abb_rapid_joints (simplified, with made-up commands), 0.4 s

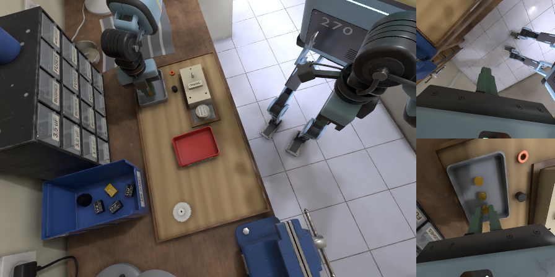R joints 126 57 -110 77 -82 81 -34, 563 -442 938, 1 0 -100, -80 61 -1, 15. L joints 130 23 -84 105 106 -98 -3, 426 55 1086, 0 0 -100, -100 -4 0, 0. Torso joints 424. Base. Camera 720 6 1532, -22 -28 -93, -61 79 -9
T_ROB_R: MoveAbsJ [126.1,56.5,-109.9,77.4,-81.7,80.6,-33.5], v10, fine, tool0;
T_ROB_R: g_MoveTo 14.5;
T_ROB_L: MoveAbsJ [129.8,22.6,-83.8,104.9,106.4,-98.0,-3.4], v10, fine, tool0;
T_ROB_L: g_MoveTo 0.0;
Set_torso [424.3];
Set_base [0.0,0.0,0.0];

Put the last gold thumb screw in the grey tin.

T_ROB_R: MoveAbsJ [125.6,56.6,-109.9,77.5,-81.8,80.0,-33.2], v20, fine, tool0;
T_ROB_R: g_MoveTo 10.8;
T_ROB_L: MoveAbsJ [129.7,22.6,-83.8,104.8,106.4,-98.0,-3.4], v10, fine, tool0;
T_ROB_L: g_MoveTo 0.2;
Set_base [-0.1,-0.1,0.0];
